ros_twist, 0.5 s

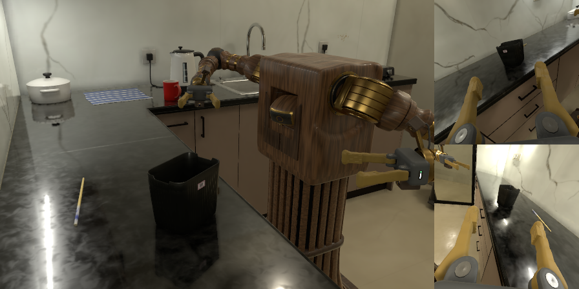R 367 -130 1017, 39 92 -10, 92 -39 3, 100. L 266 437 1006, 86 -50 -8, -50 -86 -3, 100. Camera 785 910 1301, -39 -85 -35, -91 42 0

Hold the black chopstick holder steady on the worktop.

right_twist: {linear: {x: 0.067, y: 0.121, z: 0.019}, angular: {x: -0.06, y: 0.18, z: -0.24}}
right_gripper: {position: 0.060}
left_twist: {linear: {x: 0.000, y: 0.000, z: 0.000}, angular: {x: 0.00, y: 0.00, z: 0.00}}
left_gripper: {position: 0.100}
